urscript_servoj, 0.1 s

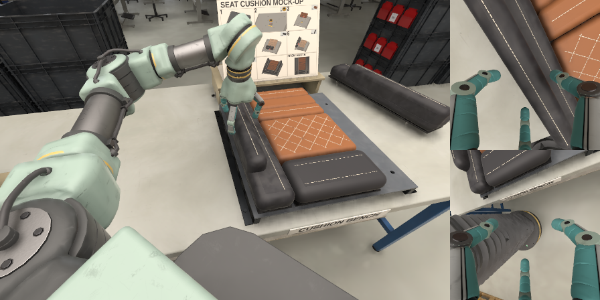R joints 92 66 -69 116 -96 106 -69, 402 -242 216, 0 47 -88, 0 -88 -47, 100, tips 0 -58 147, 50 29 147, -50 29 147. L joints 88 49 -74 101 -143 127 -40, 532 294 140, 15 6 -99, 70 -71 6, 92, tips 0 54 146, 47 -27 147, -46 -27 147. Torso joints 262. Base. Head 34 46. Camera 92 45 519, 58 39 -72, 56 -83 0
servoj([1.6095, 1.1492, -1.2046, 2.0202, -1.6708, 1.8466, -1.2000]) # right
rq_move(76) # right
set_thumb([0.000, -0.058, 0.147]) # right
set_index([0.050, 0.029, 0.147]) # right
set_middle([-0.050, 0.029, 0.147]) # right
servoj([1.5372, 0.8531, -1.2976, 1.7623, -2.4954, 2.2092, -0.7000]) # left
rq_move(90) # left
set_thumb([0.000, 0.054, 0.146]) # left
set_index([0.047, -0.027, 0.147]) # left
set_middle([-0.046, -0.027, 0.147]) # left
set_torso([0.262])
set_base([0.000, 0.000, 0.0000])
set_head([0.5916, 0.7997])

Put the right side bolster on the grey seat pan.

set_middle([-0.051, 0.029, 0.147]) # right
servoj([1.6105, 0.8511, -1.3066, 1.6194, -2.4570, 2.2259, -0.7905]) # left
rq_move(100) # left
set_thumb([0.000, 0.055, 0.146]) # left
set_index([0.046, -0.026, 0.147]) # left
set_middle([-0.046, -0.027, 0.146]) # left
set_head([0.5888, 0.7997])
